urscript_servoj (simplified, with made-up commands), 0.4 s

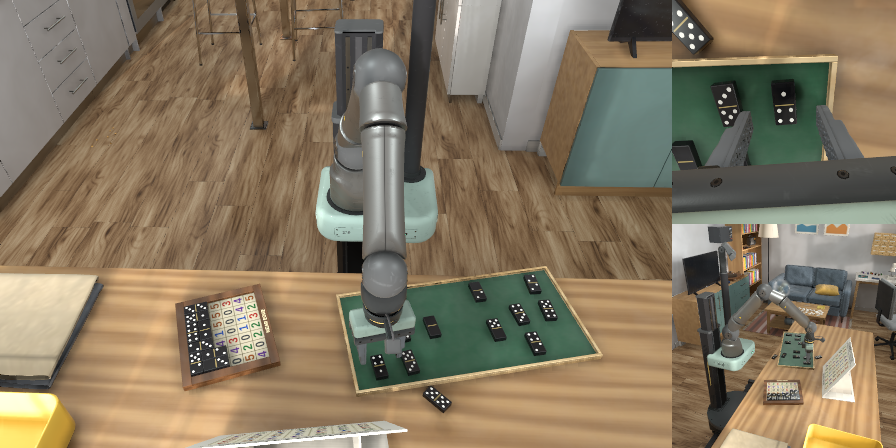R joints -13 33 -9 97 6 51 -14, 574 65 60, 0 0 -100, 27 -96 0, 59. Torso joints 410. Base. Camera 1161 41 912, -75 -7 -66, -7 100 -3
servoj([-0.2324, 0.5693, -0.1501, 1.6879, 0.1034, 0.8938, -0.2365])
rq_move(118)
set_torso([0.410])
set_base([0.000, 0.000, 0.0000])

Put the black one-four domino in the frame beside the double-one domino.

servoj([-0.2255, 0.6112, -0.1424, 1.7027, 0.1097, 0.8370, -0.2423])
rq_move(160)
